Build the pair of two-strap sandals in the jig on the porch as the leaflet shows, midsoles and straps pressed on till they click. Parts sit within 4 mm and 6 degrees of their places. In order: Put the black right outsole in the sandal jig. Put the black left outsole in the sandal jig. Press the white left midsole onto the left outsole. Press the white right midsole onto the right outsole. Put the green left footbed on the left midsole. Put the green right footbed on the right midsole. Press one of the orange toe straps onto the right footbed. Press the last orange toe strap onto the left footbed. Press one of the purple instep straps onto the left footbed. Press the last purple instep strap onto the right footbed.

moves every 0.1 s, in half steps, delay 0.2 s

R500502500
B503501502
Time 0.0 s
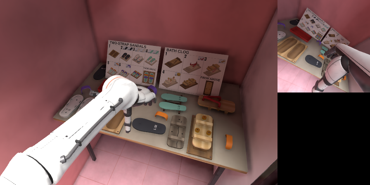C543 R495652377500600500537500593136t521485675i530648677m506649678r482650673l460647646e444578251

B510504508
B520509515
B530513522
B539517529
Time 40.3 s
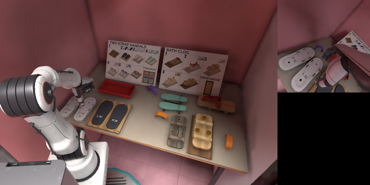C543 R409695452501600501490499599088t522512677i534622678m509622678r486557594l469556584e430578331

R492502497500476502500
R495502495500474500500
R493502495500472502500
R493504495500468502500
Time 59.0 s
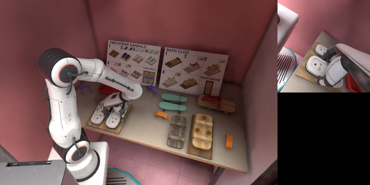C543 R458715427500600503408499538072t522518677i534610678m509613678r486560580l469559573e441579363

R500522498
R500522498
R500526498
R500530498
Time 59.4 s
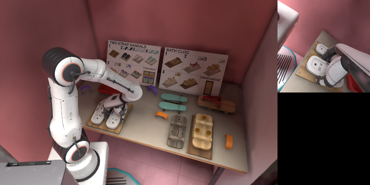C543 R458717427500600504408499538072t522518676i534610678m509613678r486560580l469559573e442579365

R500530498
hold
R502520498
R503510496
R500502498
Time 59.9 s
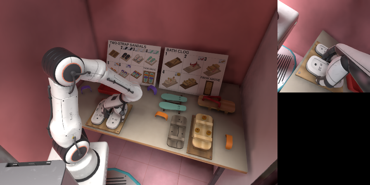C543 R458717427500600504408499538072t522517676i534609677m509613678r486560580l469559573e442579365

R500496498
R502500498
R502504498
hold
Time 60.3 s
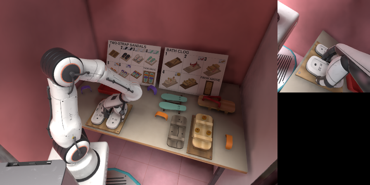C543 R458717427500600503408499538072t522517676i534609678m509613678r486560580l469559573e442579364

R502504498
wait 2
Rt501523498i499490499m500487498
Rt500499500i500499500m500499500
Ri500501500m500501500
Rt500499500i500501500m500501500
Rt500499500i500502500m500501500
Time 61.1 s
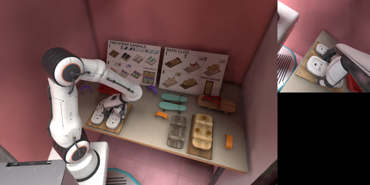C543 R458717427500600503408499538075t522516676i534611678m509614678r486560580l469559573e442579364

Rt500498500i500502500m500502500
Rt500494500i500509500m500508500r500500504l501498503
Rt500495500i500510500m500509499r500498505l501497505
Rt500497500i500507500m500509499r500496507l501497508
Rt500501500i500501500r500498508
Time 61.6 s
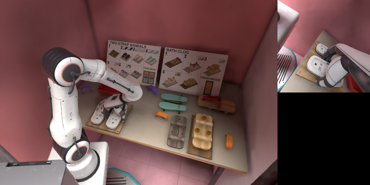C543 R459717426500600503408499538085t522512676i534618678m509618678r486560582l469558574e442579364

Rm500508500l500500504
Rr500501505l500500502
Rr500500503l500500503
R498502500m500508500r500500503
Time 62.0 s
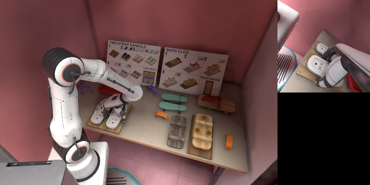C543 R459717426500600503408499538088t522511676i534621678m509621677r486557591l469556581e442579364

Rm500508501l501500502
R500504500
hold
hold
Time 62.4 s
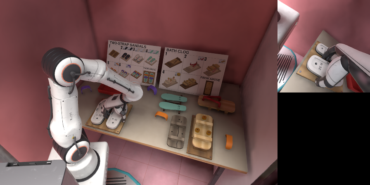C543 R459717426500600504408499538089t522512676i534621678m509623678r486557594l470556584e443579364

R498504500
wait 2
R498488500
R498474500m500505501
R498470502m500500501
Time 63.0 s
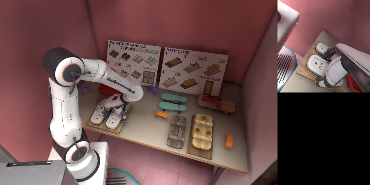C543 R459717426500600504408499538090t522512676i534621678m509625678r486557594l470556584e442579364

R500476502m500494500
R500486500m500493499
hold
hold
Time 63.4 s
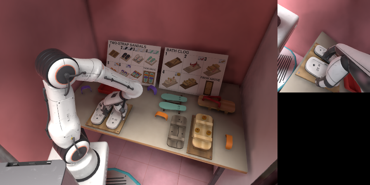C543 R459710426501600504407499538090t522512676i534621678m509625679r486557594l470556584e439578360

hold
hold
hold
R504490501500502500500t500506500i500494500m500494500
R512480504500506500500t500512500i500488500m500489500
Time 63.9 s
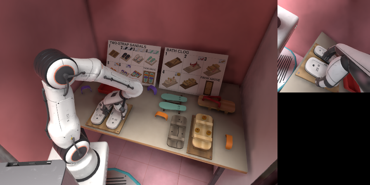C543 R459710426501600503407499538088t522512676i534621678m509622678r486557594l470556584e439578361

R531480509500514500500t500512500i500488500m500488500
R551488512500524500500t500504500i500498500m500498500r500500499
R566496516500530502500t501516498i499493499m500493498r500500497l500500498
R576498519500534500500t500501500i500498500m500497500r499500500l500500501
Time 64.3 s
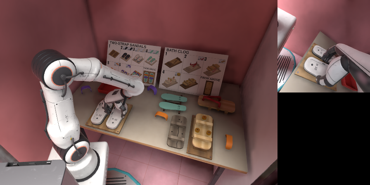C543 R464706428501600503411499545066t522523676i534610678m509611678r486557594l470556584e439578359

R582500520498538500500t500508499i499493499m500494499r500500499l500500499
R580500520500538498500t499494501i500501501m500500501r500500502l500500501
R582502520500538498500r500500501
R578502520500536498500r500500501
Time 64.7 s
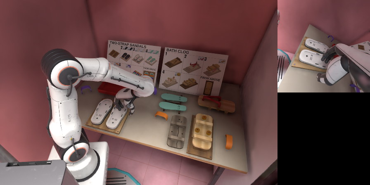C543 R481705432500600502426498568055t522529676i533606677m509607677r486557593l469556584e445579362

R580502522500536498500
R580502522500536498500
R580502520501538496500
R582502520501538496500
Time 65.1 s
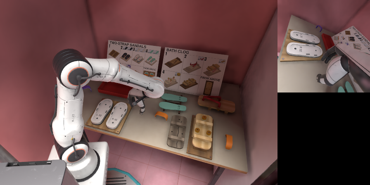C543 R498705436499600502448498585061t521525677i533608678m509607678r486557594l469556584e452582364

R582504520500538498500
R582506520500538498500
R580504522503538496500
R580504522503536496500
